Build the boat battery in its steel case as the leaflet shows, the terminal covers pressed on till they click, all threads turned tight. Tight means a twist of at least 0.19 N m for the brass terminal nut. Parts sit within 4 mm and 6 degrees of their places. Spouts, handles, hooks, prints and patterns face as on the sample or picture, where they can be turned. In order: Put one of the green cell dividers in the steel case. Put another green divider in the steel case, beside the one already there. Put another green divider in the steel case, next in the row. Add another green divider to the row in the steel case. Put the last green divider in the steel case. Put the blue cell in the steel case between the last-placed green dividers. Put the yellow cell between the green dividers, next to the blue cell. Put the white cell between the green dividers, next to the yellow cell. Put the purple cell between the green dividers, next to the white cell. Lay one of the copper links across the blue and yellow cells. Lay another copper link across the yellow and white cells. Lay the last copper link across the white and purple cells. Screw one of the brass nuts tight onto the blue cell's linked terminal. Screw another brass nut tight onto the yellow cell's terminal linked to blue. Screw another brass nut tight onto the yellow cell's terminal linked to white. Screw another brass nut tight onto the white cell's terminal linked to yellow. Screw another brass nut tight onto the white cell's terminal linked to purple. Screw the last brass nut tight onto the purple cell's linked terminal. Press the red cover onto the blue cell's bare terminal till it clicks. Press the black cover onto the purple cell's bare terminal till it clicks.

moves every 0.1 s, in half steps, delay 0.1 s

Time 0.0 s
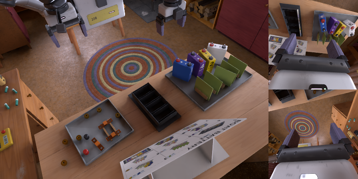C553 R429598384500600500413500452094e361567425 L524618416500600500587500549094e540587495

hold
B504500500
B515500500
B530500500
B544500500
B554500501
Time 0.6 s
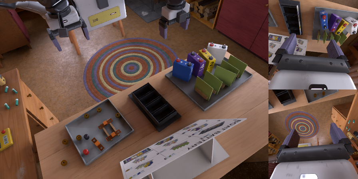C553 R433598377500600500413500452094e363567420 L528618409500600500587500549094e543587490

B559501501
B559501501
B556500500
B548500500
B537500500
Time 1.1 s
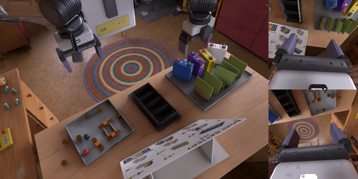C553 R449598350500600500413500451094e379567394 L544618382500600500587500549094e558587464

B523500500
hold
hold
hold
hold
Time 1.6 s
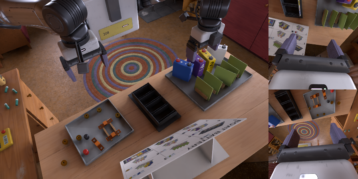C553 R453598343500600500413500451094e384567384 L547618376500600500587500549094e564587454

hold
hold
R496500499 L502504502500500500460
R477500494 L509526505500498500460
R457500489 L519552511500498500460
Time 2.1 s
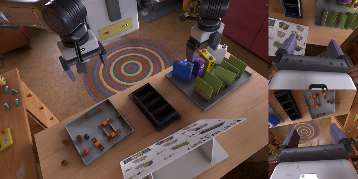C553 R452598343500600500413500451094e384567384 L548619376500600500587500549093e564587455

R451500486 L526578516500496500460
R461500490 L531592519500496500460
R479500495 L535600520500496500460
L535602522500496500463e535542524
L535600522500496500500e531540523
